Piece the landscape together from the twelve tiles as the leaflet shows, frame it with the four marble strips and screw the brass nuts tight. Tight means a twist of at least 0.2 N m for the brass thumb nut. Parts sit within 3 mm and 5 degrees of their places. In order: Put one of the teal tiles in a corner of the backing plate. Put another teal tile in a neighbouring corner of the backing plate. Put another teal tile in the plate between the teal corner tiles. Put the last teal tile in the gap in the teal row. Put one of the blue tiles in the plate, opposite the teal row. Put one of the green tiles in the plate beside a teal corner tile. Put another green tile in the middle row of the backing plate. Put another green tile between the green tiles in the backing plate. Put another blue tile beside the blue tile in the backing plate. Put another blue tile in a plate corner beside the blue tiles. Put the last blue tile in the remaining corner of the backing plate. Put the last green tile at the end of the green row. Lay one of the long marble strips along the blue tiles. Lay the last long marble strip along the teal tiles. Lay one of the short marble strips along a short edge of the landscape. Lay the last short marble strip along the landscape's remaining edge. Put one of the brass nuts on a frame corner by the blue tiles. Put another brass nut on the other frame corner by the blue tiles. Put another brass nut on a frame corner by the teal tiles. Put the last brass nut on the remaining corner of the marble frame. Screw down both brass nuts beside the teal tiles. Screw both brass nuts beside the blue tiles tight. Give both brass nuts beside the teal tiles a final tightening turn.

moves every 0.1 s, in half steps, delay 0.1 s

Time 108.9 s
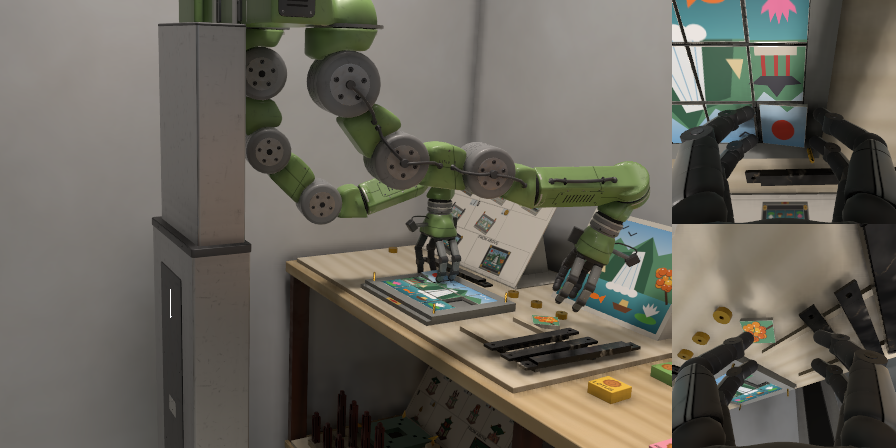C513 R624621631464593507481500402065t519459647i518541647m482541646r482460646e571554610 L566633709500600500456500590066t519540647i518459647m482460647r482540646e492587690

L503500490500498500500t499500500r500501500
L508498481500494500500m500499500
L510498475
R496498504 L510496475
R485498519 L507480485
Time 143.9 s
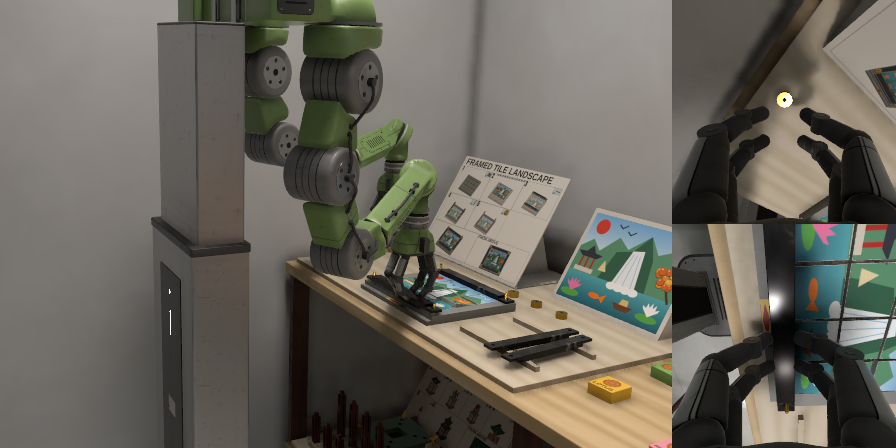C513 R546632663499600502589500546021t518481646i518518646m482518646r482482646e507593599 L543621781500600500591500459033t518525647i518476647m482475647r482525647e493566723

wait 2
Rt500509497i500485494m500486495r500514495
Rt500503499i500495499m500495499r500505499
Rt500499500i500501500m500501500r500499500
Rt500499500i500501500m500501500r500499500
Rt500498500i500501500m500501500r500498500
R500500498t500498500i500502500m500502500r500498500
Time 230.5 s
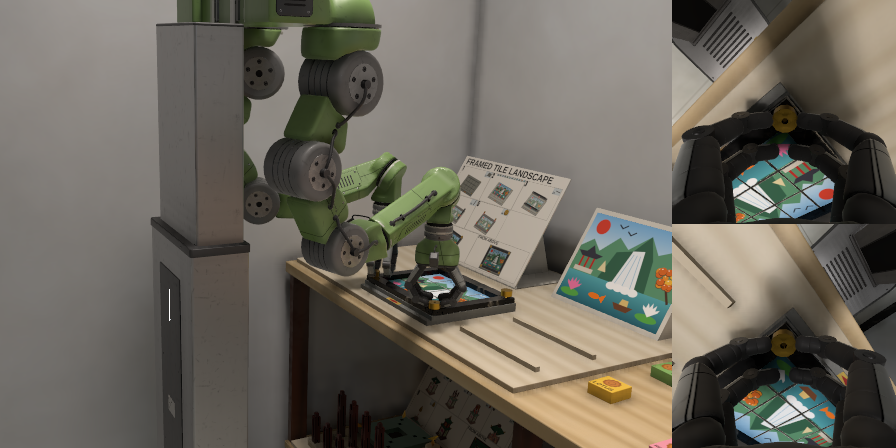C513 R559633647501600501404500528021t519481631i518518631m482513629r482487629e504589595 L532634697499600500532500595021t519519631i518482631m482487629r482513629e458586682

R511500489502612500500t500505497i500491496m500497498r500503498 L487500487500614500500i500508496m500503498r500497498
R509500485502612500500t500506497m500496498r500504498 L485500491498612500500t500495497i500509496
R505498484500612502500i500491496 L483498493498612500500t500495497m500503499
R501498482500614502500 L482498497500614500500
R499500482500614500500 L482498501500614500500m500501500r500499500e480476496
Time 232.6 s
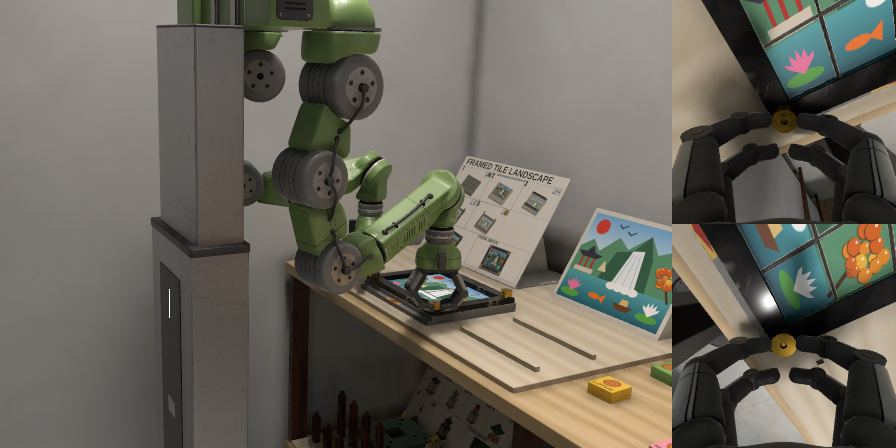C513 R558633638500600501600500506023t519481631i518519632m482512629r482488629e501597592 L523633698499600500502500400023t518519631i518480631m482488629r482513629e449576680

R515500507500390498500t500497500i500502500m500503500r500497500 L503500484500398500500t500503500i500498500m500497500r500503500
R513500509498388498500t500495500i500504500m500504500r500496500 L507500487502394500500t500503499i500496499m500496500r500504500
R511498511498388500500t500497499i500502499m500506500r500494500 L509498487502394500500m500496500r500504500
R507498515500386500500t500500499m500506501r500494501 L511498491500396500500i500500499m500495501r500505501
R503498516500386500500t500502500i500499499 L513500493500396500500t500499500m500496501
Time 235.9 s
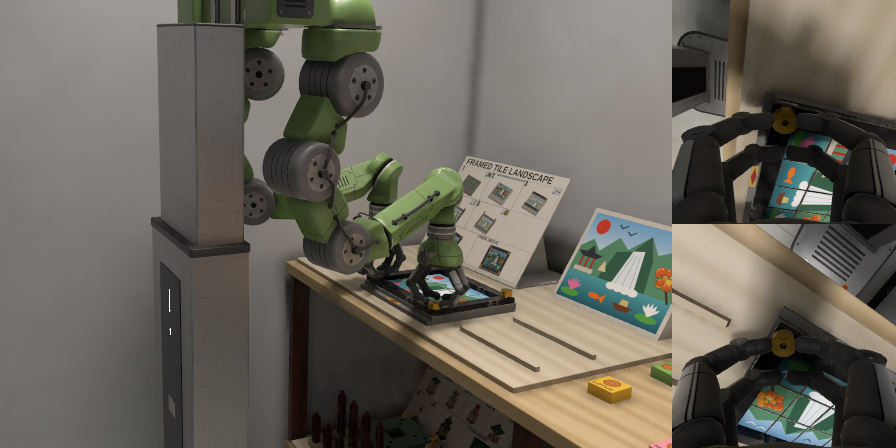C513 R560634646501600500419501558020t518482630i518518630m482509626r482491626e505589595 L530633695500600500583500556020t519519630i518483629m482491626r482509626e455587681

R507498485500608500500m500499501 L480500496500618500500m500501500r500499500
R503498482500608500500t500506497i500490496m500501501r500499501 L480500498500618500500i500509496m500499501r500501500
R499498482500606500500t500505498i500492497m500503502r500497502 L480500502500618500500t500494497i500507497m500498502r500503501
R497498482500606498500t500503498i500494497m500504502r500496502 L481500507500618500500t500496498i500505498m500496502r500504502
R493498483500606498500t500503499i500495498m500505502r500496502 L483500511500618500500i501504498m500495502r500505502
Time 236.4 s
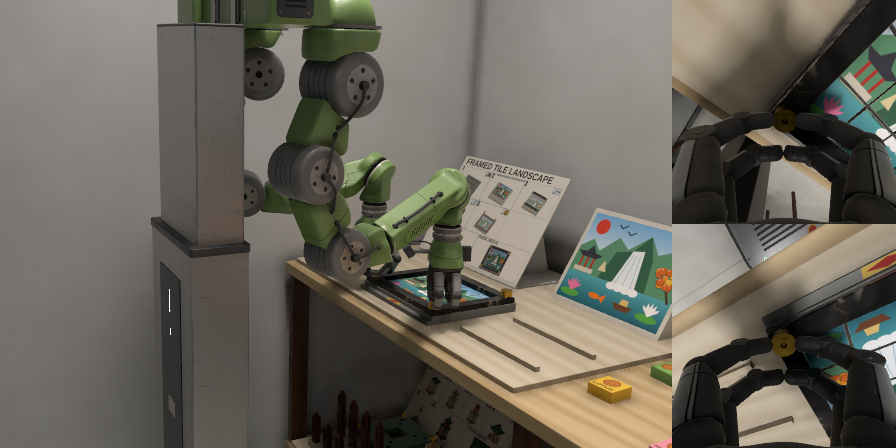C513 R562633642500600500505500600020t518482631i518518631m482508627r482492627e505592595 L525633695500600500587500452020t519518631i518483631m482492627r482508626e450582680

R491500483500608500500t500502499m500504502r500496502 L485500513500618500500t500497499i501504499m500496502r500504502
R489500487500608500500i500496498m500503501 L489502515502618500500
R487500489500608500500i500495498 L493502515502610500500t500496498i501506498m500500501r500500501
R485500491500606500500t500504498i500494497m500499499r500501499 L495500510500570500500i501507497m500502499r500498499
R485500493500600500500t500505497i500492496m500497498r500503498 L496500504500526500500t500495498i501507497
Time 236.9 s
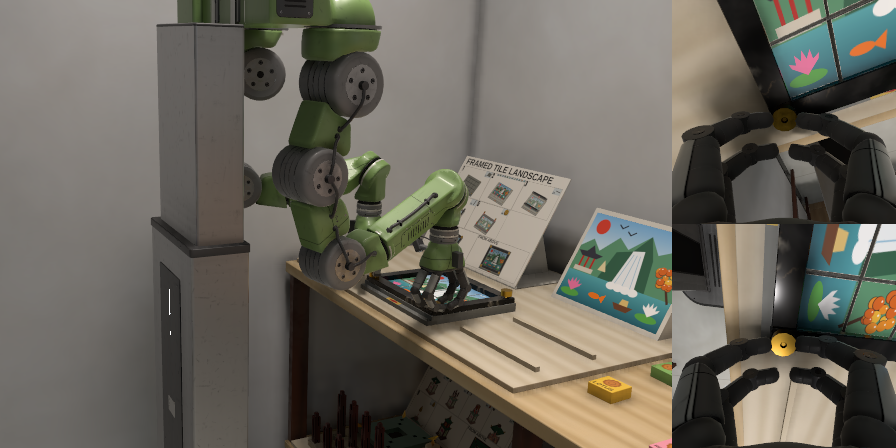C513 R560633639501600500586500551021t518481631i518519631m482513629r482487630e503596593 L523633698500600500500500400021t519519631i518482631m482487629r482513629e448577680

R488498497500562500500t500506497i500491496m500496498r500504498 Li501508497r500498499
R494498498500524500500t500507497i500490496m500496498r500504498 Li501508496m500501499
Li501508497
Re494490496 Li501508497
Rt500505497i499491496m500500501
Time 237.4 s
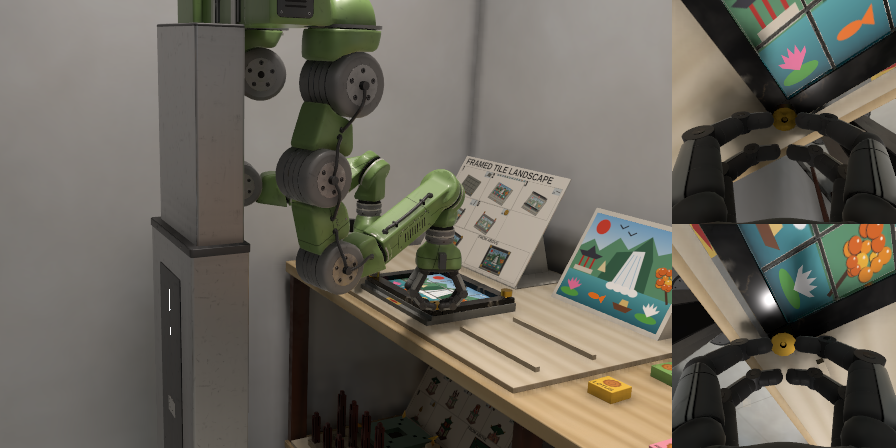C513 R558633638500600499600500505020t518482631i518518631m482509627r482491627e502597592 L523633699500600500488500401021t519518631i518482631m482489628r482511628e448576679

Rt500505498i499492497m500501501r500499501
Rt500503499i500494498 Lt500497498i501506497
Rt500501499i500498499 Lt500499499i500502499
Rt500500499i500501500m500500499r500500499 Lt500501500i500499500m500499500r500501500
Rt500499499m500501499r500499499 Lt500501500i500499500m500498500r500502500
Rt500498500i500502500m500502500r500498500 Lt500502500i500498500m500497500r500503500
Rt500497500m500503500r500497500 Lt500503500i500498500m500497500r500503500
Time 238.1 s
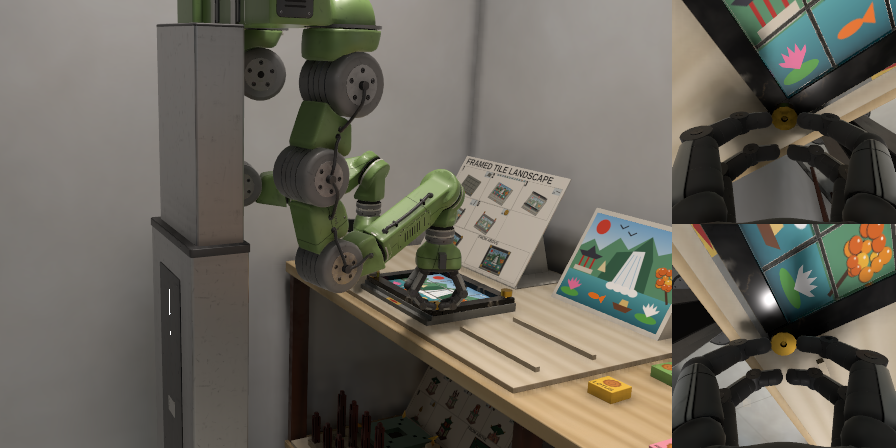C513 R557633638500600499600500505024t518480630i518520631m482510627r482490627e501596592 L523633699500600500488500401024t519520631i518480631m482488628r482512628e448576679

Rt500495500i500505499m500508501r500492501 Lt500505500i500495500m500492501r500508501
Rt500495500i500507499m500512502r500488502 Lt500505500i500494500m500490502r500510502
Rt500497500i500505500m500511503r500489503 Lt500503500i500497499m500491502r500509502
Ri500501500m500508502 Lt500501500
Rr500496501 Lm500497501r500503501
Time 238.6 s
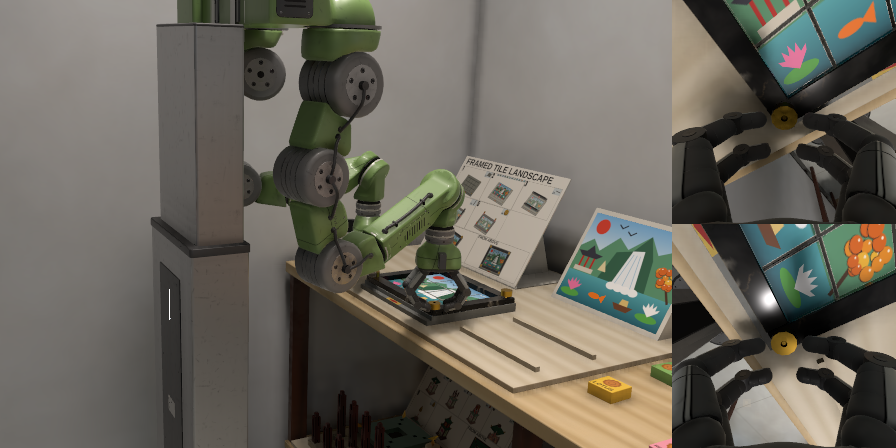C513 R557633638500600499600500505036t518474631i518526631m482522629r482478629e501596592 L523633699500600500488500401035t519526631i518475631m482477630r482522630e448576679

Rm500502501r500498501 Lt500499500
R500496500 L500496498
R500478500 L500480498r500501500
R500460500500492500500 L500460500500494500500
R508450507500460500500t501501500 L510448507500462500500
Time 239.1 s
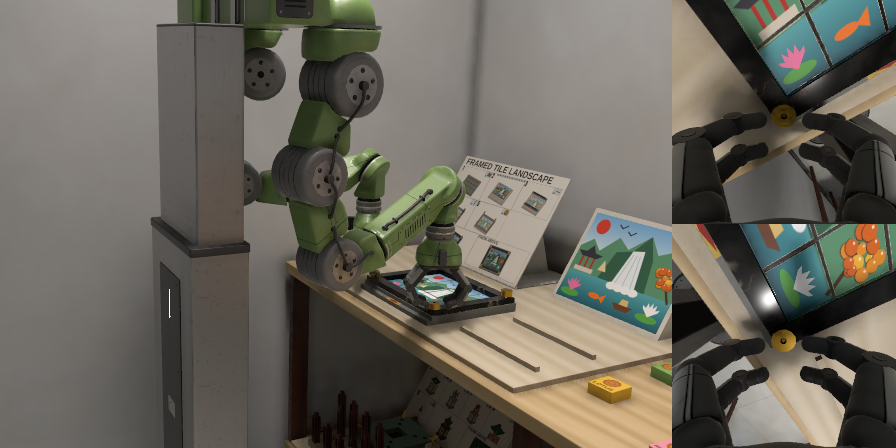C513 R558630638500600499600500506035t518474631i518525631m482525631r482475631e502596592 L523631699500600500489500401034t519525631i518475630m482476630r482524630e448576679

R517452511500424500500 L519450512500426500500
R525468514500402500500 L527470516500402500500
R527486516500392500500 L533488519500392500500
R529496518500386500500 L533496519498388500500
R529498518500386500500 L533498519498386500500
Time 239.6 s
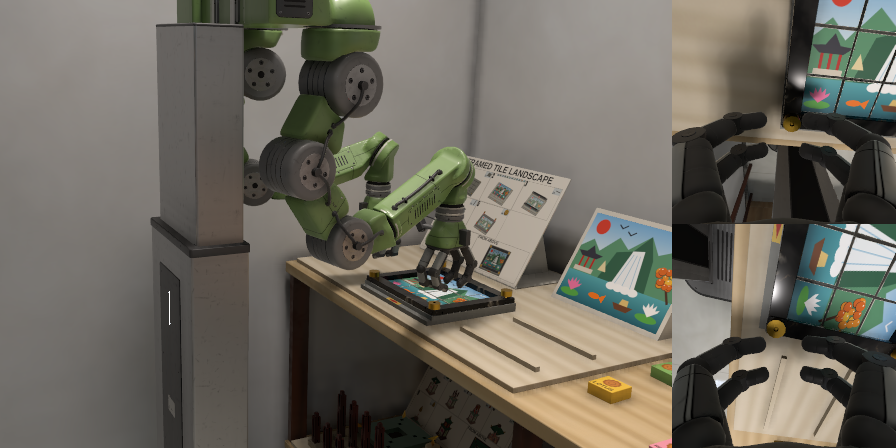C513 R563622641500600499566500575034t519475631i518525631m482525631r482475631e506586596 L529622703500600500562500421034t519525631i518475630m482476630r482525630e456576681

R527498516500386500500 L531498518500388500500
R525498514500386500500 L529498516502388500500
R525498516500388500500 L529498516500388500500
R527496516500388500500 L531498516500388498500
R527496516502386500500e513490509 L531498518500388498500e535506513
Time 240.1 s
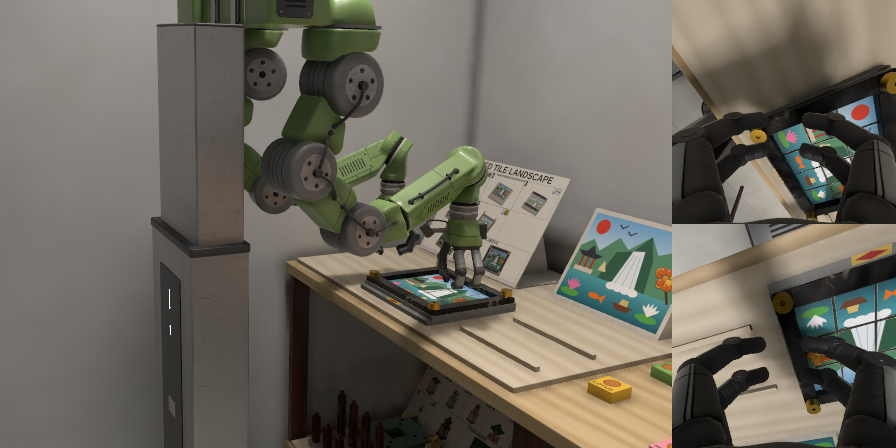C513 R571622646500600499468501595034t519475631i518525631m482525631r482475631e512581601 L538622707500600500599500514034t519525631i518475630m482476630r482525630e466581685

R527498516502386500500 L531498518500388500500e535500513
R527498516500388500500e513492509 L531496518500388500500e535500513
R527498514500388498500e511498509 L531496518500388500500e533500513
R527498516500386498500 L529498516500386500500e533502513
R527496516500386500500 L529498516500386498500e533502513
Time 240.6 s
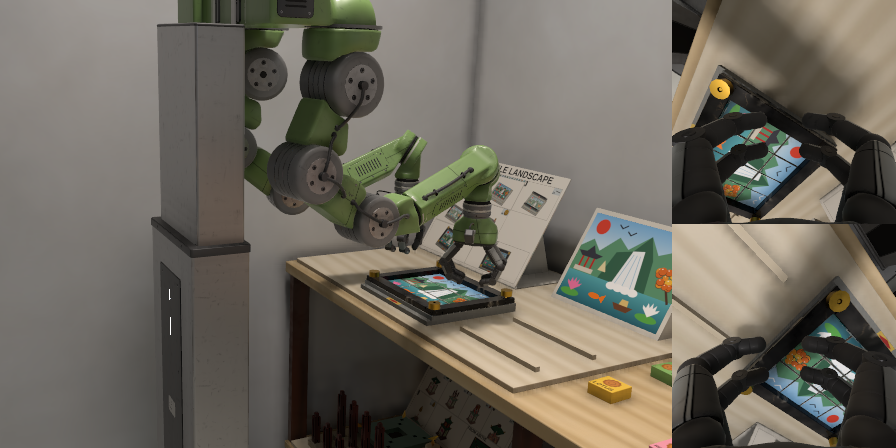C513 R578622650500600500402500519034t519475631i518525631m482525631r482475631e518578605 L546622713500600500538500593034t519525631i518475630m482476630r482525630e476582688

R527496516500386500500 L531498516500388498500e533502513
R527498516500386500500 L531498516500388500500e535502515
R525498516500386498500 L529498516500388500500e535500515
R527496516500388498500 L531496518500388498500e533502515
R527496514500388500500 L531496518500386498500
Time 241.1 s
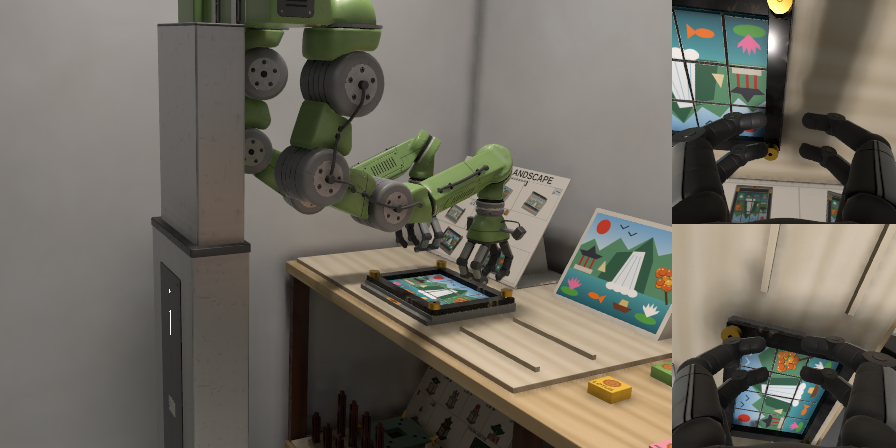C513 R586622655500600499435500424034t519475631i518525631m482525631r482475631e524572610 L555622717500600500439500579034t519525631i518475630m482476630r482525630e485582692

R527498516500386500500e523456516 L529498518500386498500
R527498516502386500500 L529496518500388498500
R525496516502388500500 L529496518500388500500
R523498514502392498500 L529498516500392500500
R523498512500402498500 L527498514500402498500
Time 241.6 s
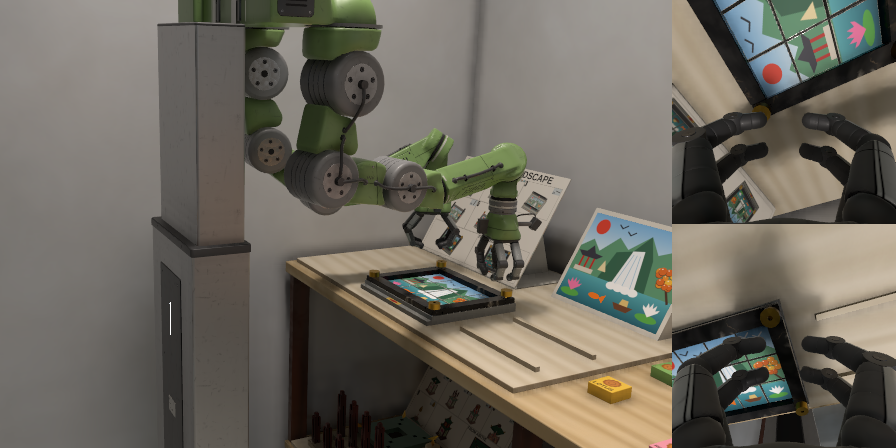C513 R593621660500600499533500406034t519475631i518525631m482525631r482475631e531563614 L563621723500600500401500487034t519525631i518475630m482476630r482525630e494583696

R517498509500426500500 L519496510500426498500
R510496507500450500500 L512496507500452498500
R504498502500474498500 L504498502500476498500
hold
hold
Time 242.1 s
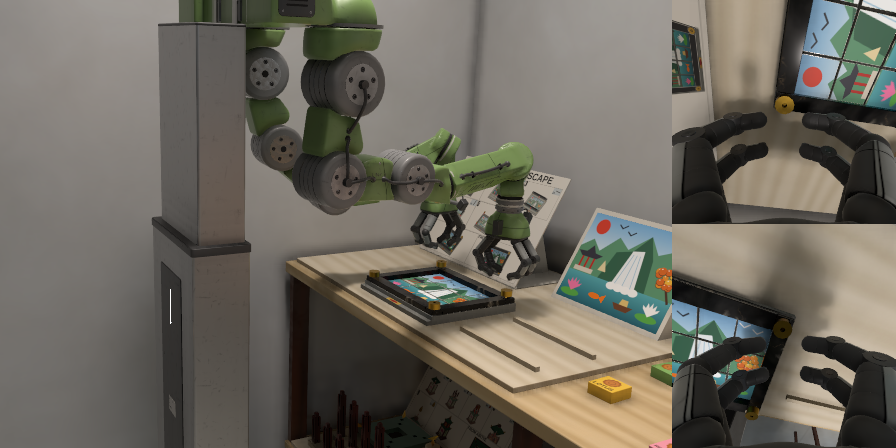C513 R597621662501600499575499434034t519475631i518525631m482525631r482475631e534560617 L568622725500600500419500441034t519525631i518475630m482476630r482525630e499583698

L498496500500500500500
L498498500
R500508498502490502500 L496506498500484500500
R502524496502470502500 L495520492500454500500
R502536496502456500500 L493530489500430502500
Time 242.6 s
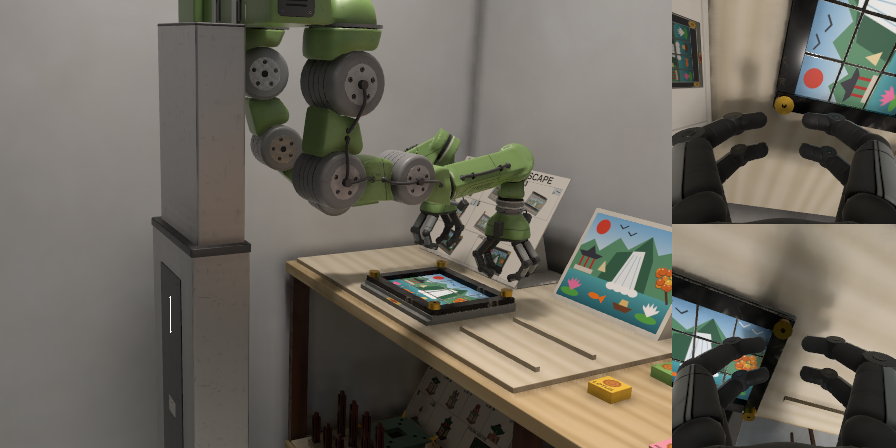C513 R597623662500600500579500438034t519475631i518525631m482525631r482475631e534560617 L567622725501600500425500434034t519525631i518475630m482476630r482525630e499584698

R502544496502454500500 L491538487500420502500
R502540496500466500500 L491538489502434500500
R500528498500482498500 L494534494502464498500
R498518500 L496526498500486498500
hold
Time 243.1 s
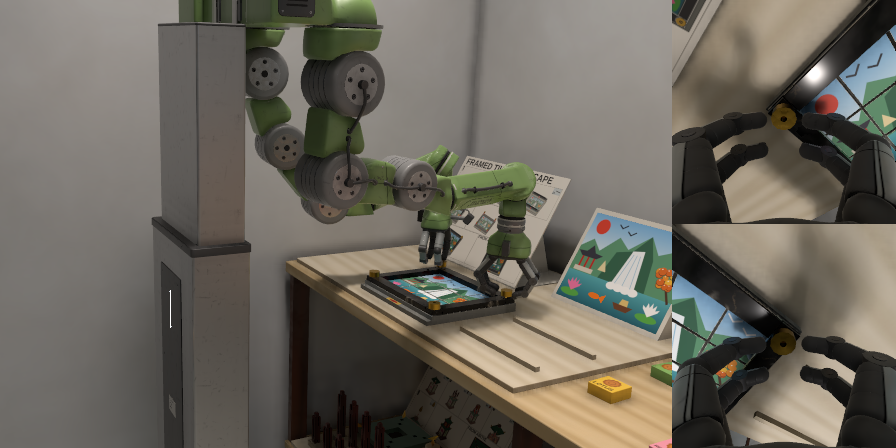C513 R598633661500600500593500464034t519475631i518525631m482525631r482475631e535563617 L566632722500600501468500405034t519525631i518475630m482476630r482525630e496588696

R498502500 L498502500500500500500
hold
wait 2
L498498500
Rt500505500i500495500m500495500r500505500 Lt500495500i500505500m500505500r500495500
Rt500510500i500490500 Lr500490500
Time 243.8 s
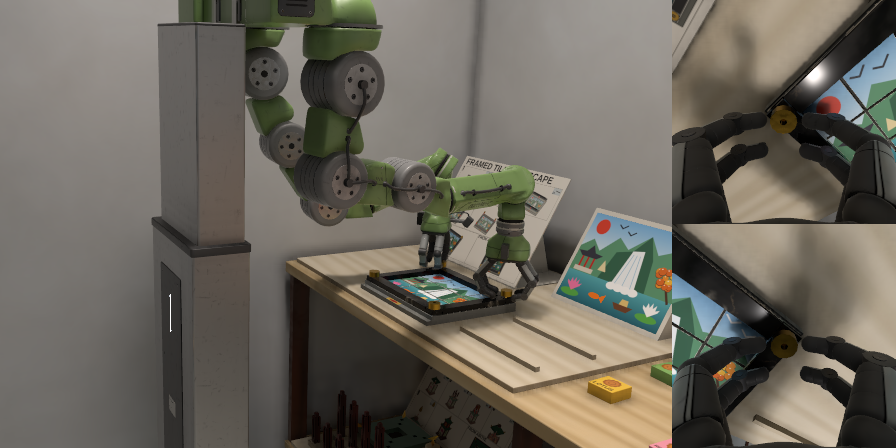C513 R598634661500600500593500464034t519475630i518525631m482525631r482476631e535563617 L566633722500600500468500405033t519525631i518475630m482476630r482525630e496590696

Rt500504500i500495500m500495500r500505500 Li500505500r500495500
Rt500501500i500495500m500495500r500505500 Lt500497500i500505500m500505500r500495500
Rt500496500i500500499m500495500r500505500 Li500499500r500497500
Rt500498499i500497498m500498499r500502499 Lt500502500i500501500m500500501r500499500
Rt500502498i500493496m500496497r500504497 Lt500500498i500505497m500502498r500497498
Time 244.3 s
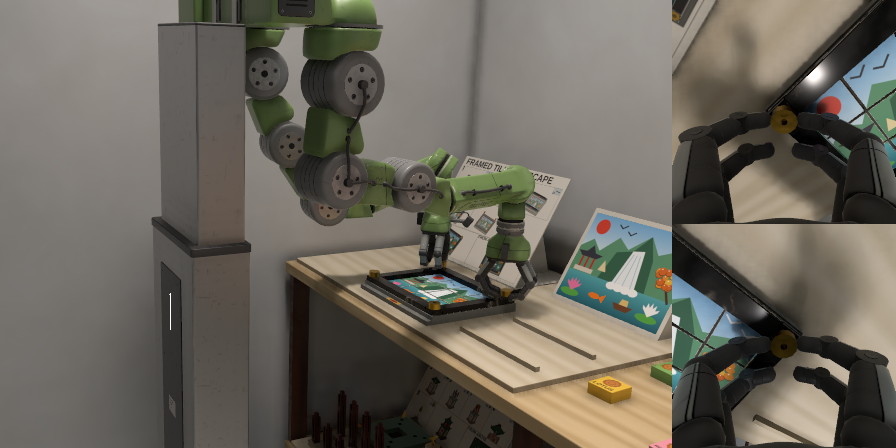C513 R598633661500600500593500463025t519479631i518520631m482517631r482483631e535563616 L566633722500600500468500405024t519519631i518479631m482483630r482516631e496590696

Rt500506497i500489495m500493496r500507496 Lt500497497i500510496m500506496r500493496
Ri500489495m500493496r500507496 Lt500495497i500511495m500509495r500491495
Rt500506498i500487495m500493497r500507497
Rt500507498m500496499r500505499 Lt500493498i500512495m500506499r500495498
Rr500503500 Lr500497500
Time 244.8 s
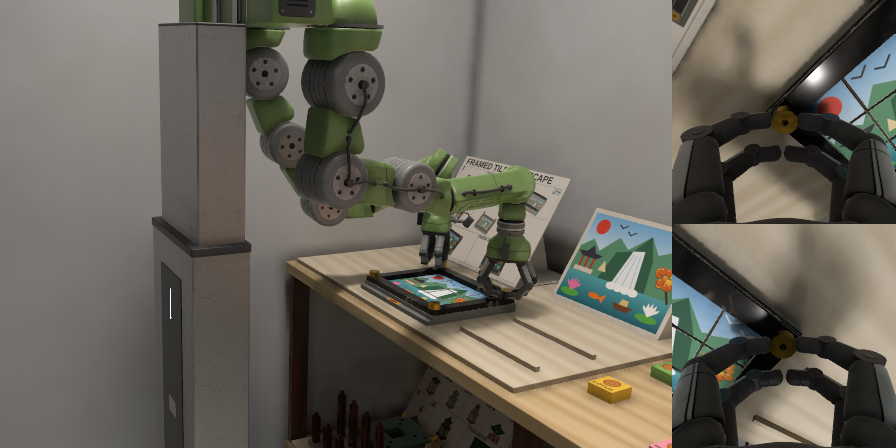C513 R599634661500600500593500463020t519481629i518518630m482508626r482492626e535563616 L566633722499600500469500405022t519519629i518482630m482491626r482508626e496590696

R496498500500510500500 L498498500500510500500
R494498502500528500500t499505498i500488495m500500501r500499501 L500498502500528500500i500512495m500501500
R492498505500554500500t499504498i500490496m500502501r500498501 L502498506500554500500t499495498i500511496m500499501r500500501
R487498509500586500500t500503499i500492497m500503502r500496502 L505498508500584500500t499496499i500509497m500498502r500502502
R487498511500608500500t500502499i500493497m500504502r500495502 L509498511500606500500t500497499i500507498m500496502r500503502
